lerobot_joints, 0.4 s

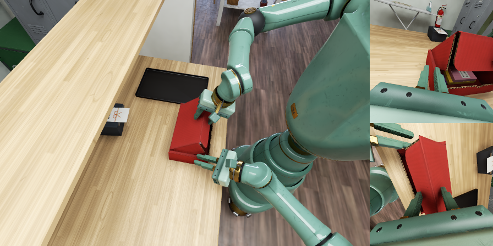R joints 75 2 -87 87 87 -109 33, 466 57 158, 31 -2 -95, 95 -6 31, 47. L joints 15 49 -55 112 -25 -39 92, 466 188 88, 88 -30 -36, -32 -95 0, 14. Torso joints 385. Base. Camera 513 444 731, 3 -53 -85, -99 -11 4
{"right_j1.pos": 75.1, "right_j2.pos": 1.9, "right_j3.pos": -87.1, "right_j4.pos": 86.7, "right_j5.pos": 87.2, "right_j6.pos": -109.4, "right_j7.pos": 32.7, "right_grip.pos": 43, "left_j1.pos": 14.8, "left_j2.pos": 49.1, "left_j3.pos": -54.7, "left_j4.pos": 112.4, "left_j5.pos": -25.2, "left_j6.pos": -39.4, "left_j7.pos": 91.9, "left_grip.pos": 13, "t1.pos": 385.0, "forward.pos": 0.0, "left.pos": 0.0, "turn_left.pos": 0.0}

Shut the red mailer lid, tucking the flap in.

{"right_j1.pos": 71.8, "right_j2.pos": 2.0, "right_j3.pos": -94.7, "right_j4.pos": 92.0, "right_j5.pos": 68.6, "right_j6.pos": -108.0, "right_j7.pos": 41.4, "right_grip.pos": 31, "left_j1.pos": 15.6, "left_j2.pos": 48.7, "left_j3.pos": -55.6, "left_j4.pos": 111.3, "left_j5.pos": -23.5, "left_j6.pos": -39.8, "left_j7.pos": 90.9, "left_grip.pos": 13, "t1.pos": 384.3, "forward.pos": 0.0, "left.pos": 0.0, "turn_left.pos": 0.0}
